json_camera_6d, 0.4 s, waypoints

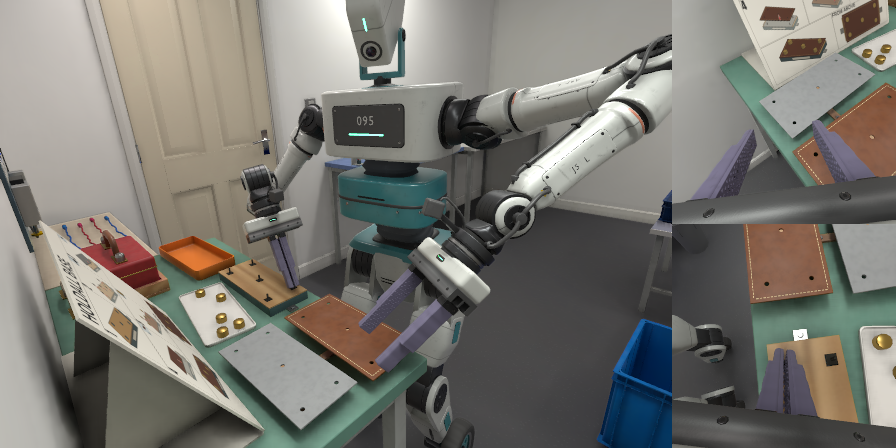R -104 137 861, 33 94 -4, -88 29 -37, 3. L 61 173 541, -68 73 10, -21 -33 92, 76. Base. Camera 1281, -7 -94 -34
{"right": {"position": [-0.104, 0.137, 0.861], "rotation": [0.335, -0.155, -0.930, -0.883, 0.293, -0.367], "gripper": 0.003}, "left": {"position": [0.061, 0.173, 0.541], "rotation": [-0.701, -0.607, -0.374, -0.210, -0.325, 0.922], "gripper": 0.076}, "base": [0.000, 0.000, 0.000]}

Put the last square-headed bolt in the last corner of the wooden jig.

{"right": {"position": [-0.103, 0.138, 0.864], "rotation": [0.331, -0.290, -0.898, -0.889, 0.223, -0.400], "gripper": 0.000}, "left": {"position": [0.061, 0.173, 0.541], "rotation": [-0.701, -0.607, -0.374, -0.210, -0.326, 0.922], "gripper": 0.076}, "base": [0.000, 0.000, 0.000]}
